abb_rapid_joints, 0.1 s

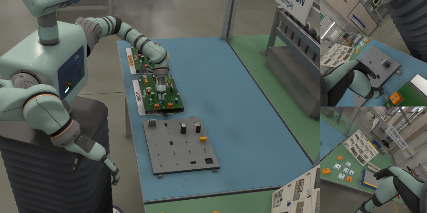R joints 54 131 -42 118 133 -62 32, 365 -434 422, 0 0 -100, 100 0 0, 81, tips 13 -10 103, 18 89 104, 3 90 105. L joints -9 74 -9 116 112 -59 -37, 315 339 82, 1 -1 -100, -43 90 -1, 16, tips 13 -19 104, 13 -59 105, 5 -37 62. Torso joints 311. Base. Camera 635 -942 1040, -19 78 -60, 96 27 4
T_ROB_R: MoveAbsJ [53.9,131.0,-41.6,118.0,132.6,-62.1,32.4], vmax, fine, tool0;
T_ROB_R: g_MoveTo 80.6;
T_ROB_R: Set_thumb [12.6,-10.3,103.3];
T_ROB_R: Set_index [17.8,89.0,104.3];
T_ROB_R: Set_middle [3.4,89.6,105.3];
T_ROB_L: MoveAbsJ [-9.1,74.5,-9.5,116.1,112.3,-59.2,-36.9], vmax, fine, tool0;
T_ROB_L: g_MoveTo 16.4;
T_ROB_L: Set_thumb [12.9,-18.8,104.1];
T_ROB_L: Set_index [12.8,-58.8,105.4];
T_ROB_L: Set_middle [5.1,-36.8,62.2];
Set_torso [311.0];
Set_base [0.0,0.0,0.0];

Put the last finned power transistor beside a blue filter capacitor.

T_ROB_L: MoveAbsJ [-2.9,72.4,-17.8,123.5,98.9,-57.2,-22.3], vmax, fine, tool0;
T_ROB_L: g_MoveTo 12.0;
T_ROB_L: Set_thumb [12.9,-22.8,104.1];
T_ROB_L: Set_index [12.8,-53.8,104.4];
T_ROB_L: Set_middle [5.1,-36.8,61.2];
Set_base [0.0,-0.2,0.0];
